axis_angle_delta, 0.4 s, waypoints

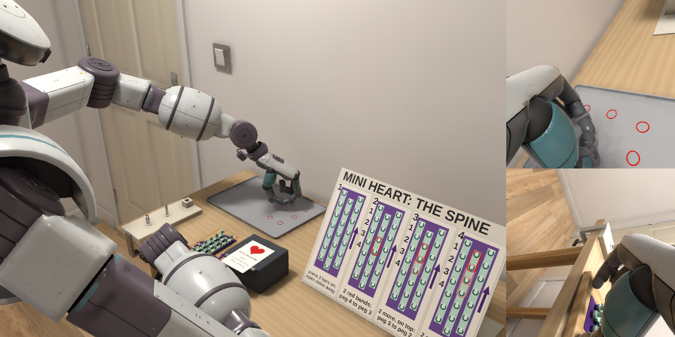R 445 149 31, 63 20 -75, -23 97 6, 43, tips 13 16 151, 21 103 153, 9 54 93. L 835 241 26, -7 -10 -99, -81 59 -1, 0, tips 24 -49 133, 28 -63 135, 9 -56 79. Camera 20 -893 832, 48 76 -44, 83 -55 -5

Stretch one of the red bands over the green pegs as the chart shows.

right position: 0.3 -0.1 -1.4; rotation: -0.46 0.88 -0.10 1.4; gripper: 5.0; thumb: 1.2 -0.6 0.1; index: 0.4 0.4 0.0; middle: 0.0 0.0 0.0
left position: -0.1 0.2 -0.5; rotation: -0.15 -0.04 -0.99 0.4; thumb: 0.3 -1.8 -1.0; index: 0.3 1.6 -1.1; middle: 0.0 0.1 0.1
